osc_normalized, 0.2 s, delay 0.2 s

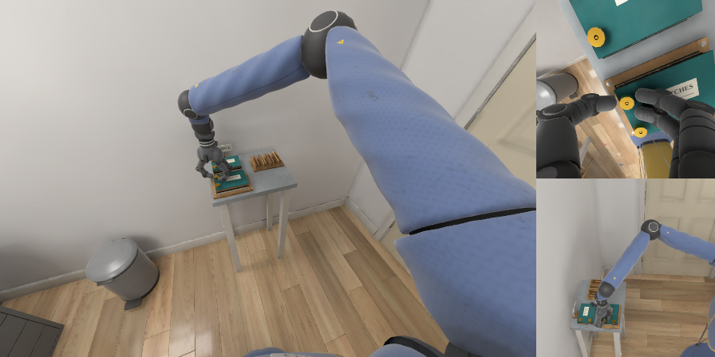R 810 145 42, 1 0 -100, -27 -96 0, 27, tips 0 -25 159, 15 23 160, -15 25 160. Base. Camera 142 -13 587, 75 -10 -65, -13 -99 0

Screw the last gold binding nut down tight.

[-0.002, -0.001, -0.003, -0.002, 0.001, 0.572, 0.71, 0.000, -0.037, 0.011, 0.000, 0.014, 0.009, 0.000, 0.013, 0.008, 0.000, 0.000, 0.000]
